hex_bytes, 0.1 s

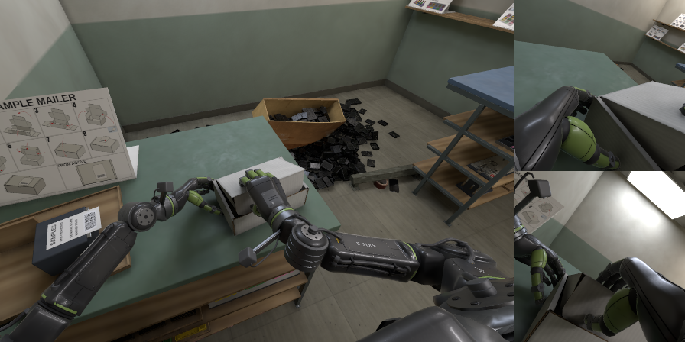R -21 456 368, -31 74 59, -33 -67 67, 49, tips 14 14 124, 21 78 125, 3 78 125, -13 79 121, -27 80 109. L -117 531 420, 82 55 13, 14 2 -99, 88, tips 15 5 125, 21 -98 125, 4 -99 125, -13 -99 122, -27 -96 107. Base. Head -20 45. Camera 1431, 0 71 71, 100 0 0

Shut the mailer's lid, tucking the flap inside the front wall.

7F77E67FE8B77F97FAA3A7FF80D805800800800800800800800800800800800800800800800800800800183800800800800800800800800800800800800800800800800800800800800
